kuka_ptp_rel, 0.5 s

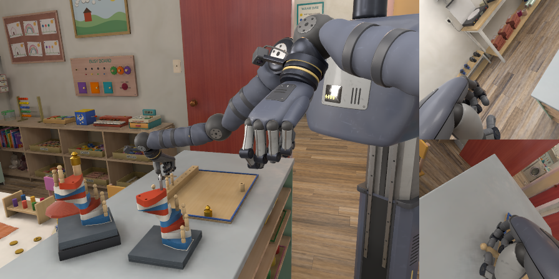R joints 24 40 32 38 -20 -92 91, 280 -732 19, -11 14 -99, -80 -61 0, 1, tips 18 34 106, 19 56 108, 7 45 64, -10 41 58, -21 41 52. L joints 84 38 -73 131 57 -108 92, 453 114 353, 0 0 -100, -98 -18 0, 9, tips 18 -30 106, 18 -64 107, 7 -44 74, -10 -40 66, -22 -39 59. Torso joints 796. Base. Camera 782 494 541, -49 -83 -26, -85 52 -5

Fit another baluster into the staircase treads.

R: PTP_REL {A1 -16.79, A2 -8.09, A3 6.29, A4 33.72, A5 2.75, A6 -17.00, A7 0.46}
R: GRIP(0.3)
L: PTP_REL {A1 0.05, A2 0.02, A3 0.06, A4 -0.06, A5 0.08, A6 0.00, A7 -0.07}
L: GRIP(9.4)
